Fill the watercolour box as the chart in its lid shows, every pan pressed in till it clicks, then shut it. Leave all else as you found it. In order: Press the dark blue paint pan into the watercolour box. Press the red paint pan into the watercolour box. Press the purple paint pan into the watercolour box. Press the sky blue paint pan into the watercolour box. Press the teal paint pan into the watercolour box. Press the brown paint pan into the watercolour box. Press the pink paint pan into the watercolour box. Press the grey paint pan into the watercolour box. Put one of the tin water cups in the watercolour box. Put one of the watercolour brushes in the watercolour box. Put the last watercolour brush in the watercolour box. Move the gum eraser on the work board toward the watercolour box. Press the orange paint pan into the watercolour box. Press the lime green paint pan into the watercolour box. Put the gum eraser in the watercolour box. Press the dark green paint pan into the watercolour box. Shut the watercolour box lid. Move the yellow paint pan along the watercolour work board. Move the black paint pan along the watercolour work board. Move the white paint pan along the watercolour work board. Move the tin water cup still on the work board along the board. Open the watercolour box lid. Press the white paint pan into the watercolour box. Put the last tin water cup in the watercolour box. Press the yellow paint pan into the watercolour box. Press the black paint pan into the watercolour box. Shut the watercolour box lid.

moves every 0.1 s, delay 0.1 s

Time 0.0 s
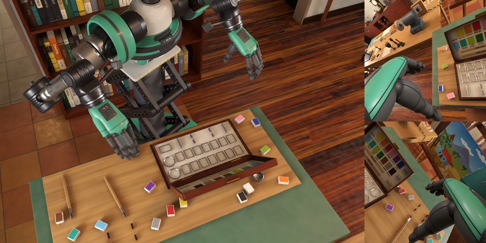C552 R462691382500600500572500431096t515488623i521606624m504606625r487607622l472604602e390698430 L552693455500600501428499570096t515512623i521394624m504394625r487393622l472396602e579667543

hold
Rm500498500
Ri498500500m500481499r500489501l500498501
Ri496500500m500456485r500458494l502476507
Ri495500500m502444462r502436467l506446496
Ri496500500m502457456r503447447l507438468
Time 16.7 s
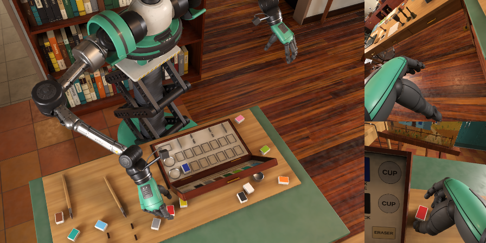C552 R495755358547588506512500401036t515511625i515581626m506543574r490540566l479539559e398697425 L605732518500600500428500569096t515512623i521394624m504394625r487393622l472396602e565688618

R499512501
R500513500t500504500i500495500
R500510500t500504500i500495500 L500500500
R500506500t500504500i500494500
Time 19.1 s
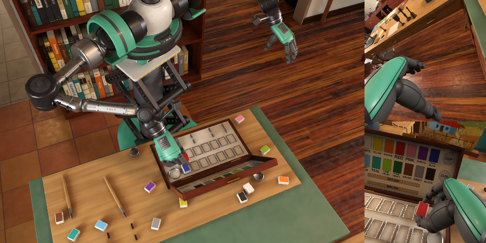C552 R513745401546588515530500404017t515523624i516566625m506544564r490541557l478541552e400697424 L605732518500600500428500569096t515512623i521394624m504394625r487393622l472396602e566688618

R546510515500493500500m500501499r499502499l500501499
R540519514500494500500
R525523509
R510521504e510508499
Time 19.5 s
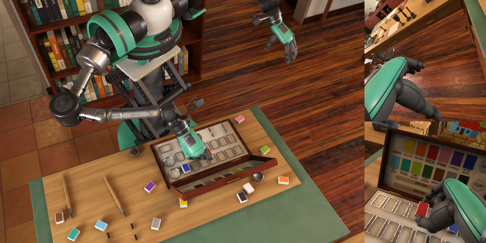C552 R531751408544587520539501408018t515523624i516566625m506545563r490543556l478542551e414708419 L606732518500600500428500569096t515512623i521394624m504394625r487393622l472396602e566688618

R501513501
hold
hold
R500500500
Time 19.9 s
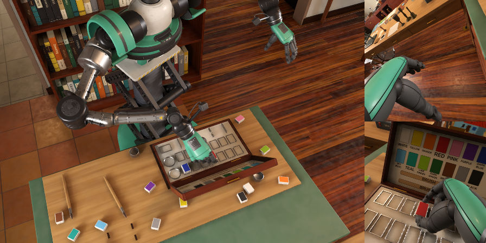C552 R532755408545587519539500408018t515523624i516566625m506545563r490543556l478542551e415708419 L605732518500600500428500569096t515512623i521394624m504394625r487393622l472396602e565688618

hold
R502502498499501500500
R503504497498502500500
R502506498
R501505499499501500500
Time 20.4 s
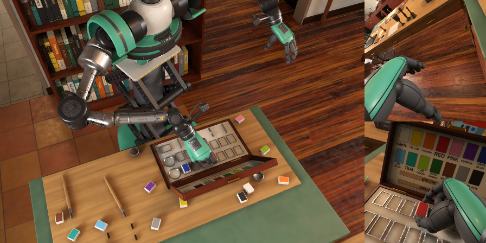C552 R533756407545588517537499407018t515523624i516566625m506545563r490543556l478542551e416710419 L605732518500600500428500569096t515512623i521394624m504394625r487393622l472396602e565688618

R500504500
R499504500
hold
Rt502515497
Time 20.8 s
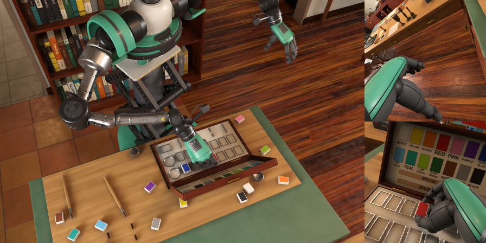C552 R533758407546588516537498407018t515523624i516566625m506545563r490543556l478542551e416710419 L605732518500600500428500569096t515512623i521394624m504394625r487393622l472396602e565688618

hold
hold
R500500500
R500497500
R500495500
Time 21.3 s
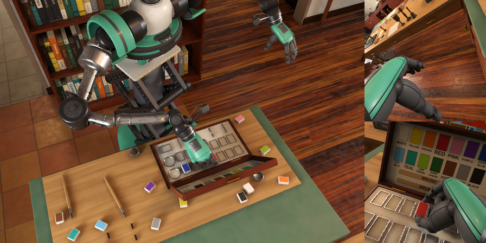C552 R533758407545588516537498407018t516522624i516566625m506545563r490543556l478542551e416710419 L605732518500600500428500569096t515512623i521394624m504394625r487393622l472396602e566688618

R500493499
hold
hold
hold
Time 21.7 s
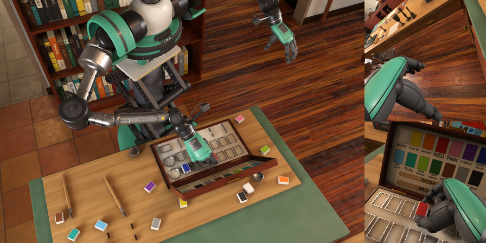C552 R533756407545588516537498407018t516523624i516566625m506545563r490543556l478542551e416709419 L605732518500600500428500569096t515512623i521394624m504394625r487393622l472396602e565688618

R500501500499499500500
R500503501498498501500
R500505501
R500505500
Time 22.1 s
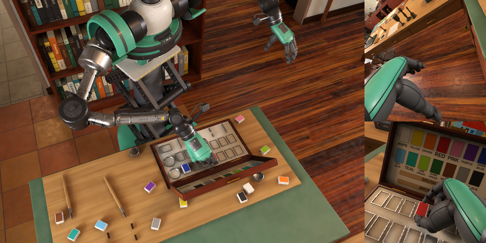C552 R533757407544588516539497408018t516523624i516566625m506545563r490543556l478542551e417710419 L605732518500600500428500569096t515512623i521394624m504394625r487393622l472396602e565688618

R500504500
R500503499
hold
R500502500
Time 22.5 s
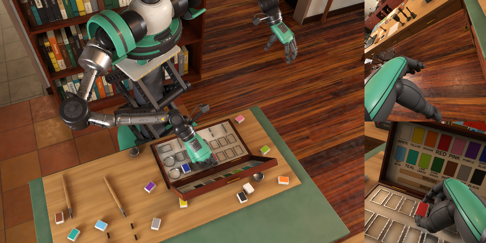C552 R533758407544588516539497408018t516522624i516566625m506545563r490543556l478542551e417710419 L605731518500600500428500569096t515512623i521394624m504394625r487393622l472396602e565688618

hold
R500502500500500500500
Rt502518496i502485496
R500503500t502522494i502482494
R500504499i503481494
R500506499t501522494
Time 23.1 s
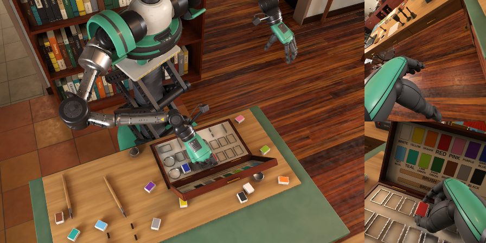C552 R533758407545588516539497408018t517523624i515566625m506545563r490543556l478542551e416710419 L605732518500600500428500569096t515512623i521394624m504394625r487393622l472396602e565688618

R500508499
R501510500
R501512500
R501514499
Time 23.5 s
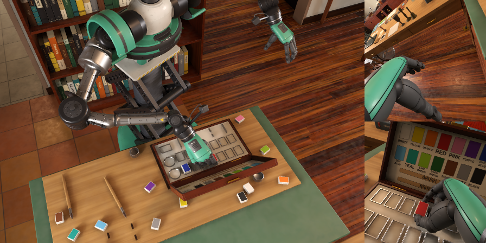C552 R533759407545588515539496408018t518523624i516566625m506545563r490543556l478542551e416711420 L605731518500600500428500569096t515512623i521394624m504394625r487393622l472396602e565688618

R501515499t499521494i502480493
R501518500
R502501499500500501500
R501501499
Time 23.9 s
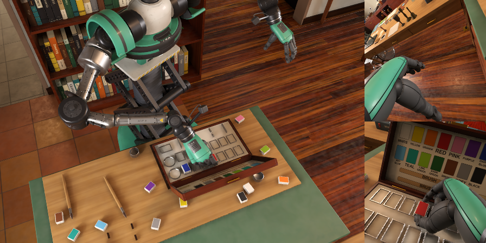C552 R533759407546588516539496408018t518523624i516566625m506545563r490543556l478542551e416711420 L605731518500600500428500569096t515512623i521394624m504394625r487393622l472396602e565688618

hold
hold
hold
hold
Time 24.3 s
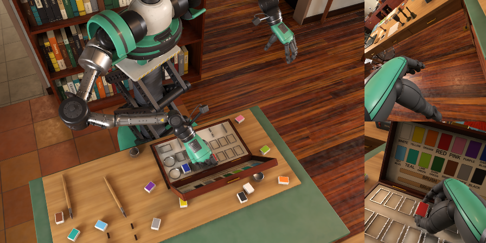C552 R533759407545588516539497408018t517522624i516565625m506545563r490543556l478542551e416711420 L605731518500600500428500569096t515512623i521394624m504394625r487393622l472396602e565688618

R501501500t500513497i501488497
R501499500t500502500i500498500
Rt500499500i500501500
R500497500t500499500i500501500
R500489500500501501500t500499500i500502500
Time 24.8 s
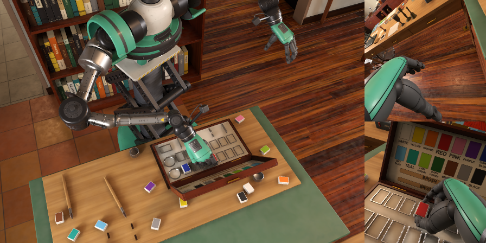C552 R533758407545588516539497408021t517520624i515567625m506545563r490543556l478542551e416710420 L605732518500600500428500569096t515512623i521394624m504394625r487393622l472396602e565688618

R499479499t500498500i500502500
R491471496500504502500t500493500i500509500m500499503r500498502l501499502
R481470492500508503500t499491500i500512500m500498507r500499504l500499503
R478479490500512506500t499493500i500511500m500498507r500498507l501498506
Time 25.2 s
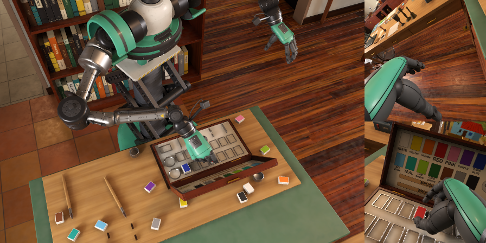C552 R531749406543589514535497406027t516517624i515573625m506545564r490542557l478541551e414707419 L606732518500600500428500569096t515512623i521394624m504394625r487393622l472396602e566688618

R478491490501515508500t499497500m500499507l500499504
R476497489502517508500m500500505r500500504
R472499487502518508500r500500502l500500502
R468499485502518509500i500501500r500500502
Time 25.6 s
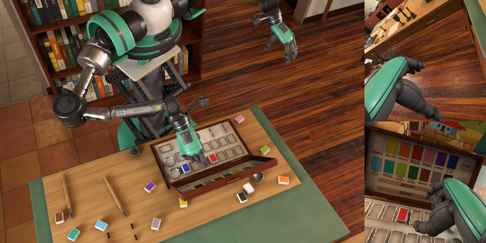C552 R520745401536593506514501401035t516512624i515581625m506543573r490541563l478540556e413704419 L606732518500600500428500569096t515512623i521394624m504394625r487393622l472396602e565688618

R466500484502518509500m500500501r500500502e495491500
R466500484502518509500l501500501
R466500484502518509500r500500501l501500501
R466500484502517509500r500499501
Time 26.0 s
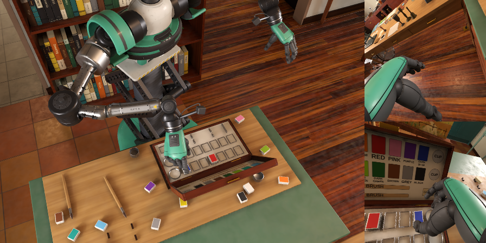C552 R506745394526597501488504401036t515512624i515582625m506543574r490541565l478540558e411701419 L605732518500600500428500569096t515512623i521394624m504394625r487393622l472396602e565687618

R466499484502517509500l500499501
R467499483502518509500
R468500484502518509500
R473501487502517509500
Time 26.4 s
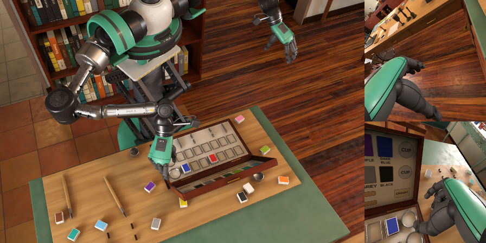C552 R492745387514599499462504407036t515512624i515582625m506543574r490540566l478539559e409700420 L605732518500600500428500569096t515512623i521394624m504394625r487393622l472396602e565687618

R478503489501517509500
R478508489501515508500
R477514489501512506500
R482520491501507504500
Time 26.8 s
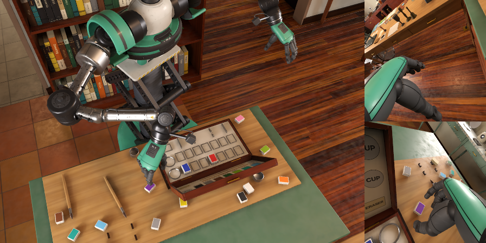C552 R481748382502600499442501418036t515512624i515582625m506543574r490540566l478539559e410701419 L606732518500600500428500569096t515512623i521394624m504394625r487393622l472396602e565687618

R490521495501504502500
R496514498
hold
hold
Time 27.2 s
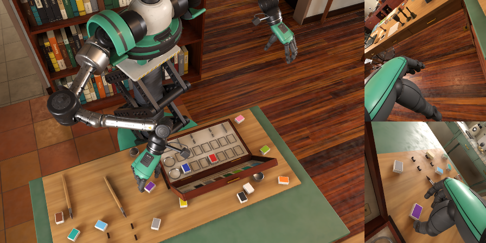C552 R477755380500600500438500422036t515512624i515582625m506543574r490540566l478539559e410703420 L605732518500600500428500569096t515512623i521394624m504394625r487393622l472396602e565687618

hold
R499505502t500503500i500497500
R499510502500499500500t500505500i500495500
R499513502i500495500
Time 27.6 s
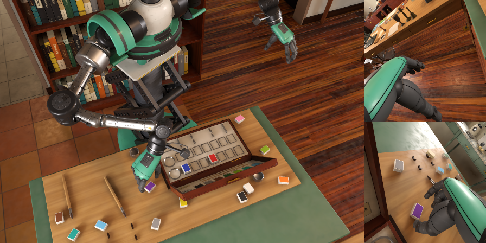C552 R477757380500600500438500421032t515514624i515579625m506543574r490540566l478539559e410703420 L605732518500600500428500569096t515512623i521394624m504394625r487393622l472396602e565687618

R499513501t500504500i500495500
R500511501t499504500i500496500
R500507500i500496500
R500503500t500503500i500496500
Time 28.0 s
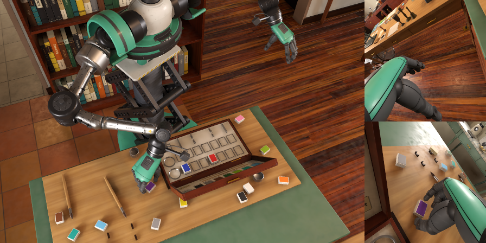C552 R477761381499600500438500421025t515519624i515574625m506543574r490540566l478539559e410704420 L605732518500600500428500569096t515512623i521394624m504394625r487393622l472396602e565687618

Rt500504500i500496500
Ri500496500
R500498500t500504500i500496500
R500490500t500504500i500496500
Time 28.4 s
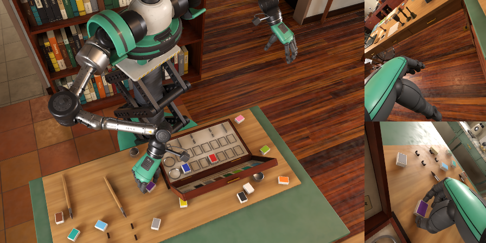C552 R477761381500600500438500421019t515522624i515570625m506543574r490540566l478539559e410704420 L605732518500600500428500569096t515512623i521394624m504394625r487393622l472396602e565687618

R501480500i500496500e497492499
R506468503500498500500e501490497
R512463507500495500500t500508498i501491498m500500497r500500497l501501498
R516472508500489500500t501513497i502486496
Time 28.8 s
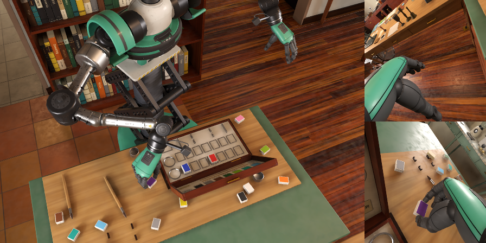C552 R479750382500600500441500419018t515523624i515569626m506543573r490540565l478539559e410701419 L605732518500600500428500569096t515512623i521394624m504394625r487393622l472396602e566688618

R517486509500484500500t501513497m500500497l501501497
R517495509500482500500t501515497i502486497m500500497r500500497l501500498
R518498510500482500500m500500497l501500498
R521499511500482500500m500500497r500500497l500500498
